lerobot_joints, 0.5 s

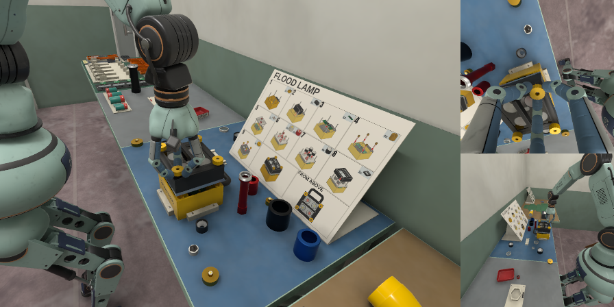R joints 55 25 103 11 47 169, 270 -398 138, 1 1 -100, -62 78 0, 19, tips 0 -18 146, 16 9 146, -15 9 146. Torso joints 255. Base. Camera 124 -820 459, 46 71 -53, 85 -52 5
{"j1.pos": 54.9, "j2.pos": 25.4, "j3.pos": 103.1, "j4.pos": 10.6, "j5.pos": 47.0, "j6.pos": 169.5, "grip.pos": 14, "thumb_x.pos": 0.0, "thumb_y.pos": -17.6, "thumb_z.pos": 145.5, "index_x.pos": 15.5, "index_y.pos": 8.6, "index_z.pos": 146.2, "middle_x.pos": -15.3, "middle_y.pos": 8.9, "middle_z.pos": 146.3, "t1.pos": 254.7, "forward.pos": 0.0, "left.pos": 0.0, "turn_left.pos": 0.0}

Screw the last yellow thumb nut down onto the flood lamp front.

{"j1.pos": 54.9, "j2.pos": 25.4, "j3.pos": 102.9, "j4.pos": 10.7, "j5.pos": 47.2, "j6.pos": 137.0, "grip.pos": 19, "thumb_x.pos": 0.0, "thumb_y.pos": -20.4, "thumb_z.pos": 145.6, "index_x.pos": 18.3, "index_y.pos": 10.2, "index_z.pos": 146.3, "middle_x.pos": -18.1, "middle_y.pos": 10.6, "middle_z.pos": 146.4, "t1.pos": 254.8, "forward.pos": 0.0, "left.pos": -0.1, "turn_left.pos": 0.0}
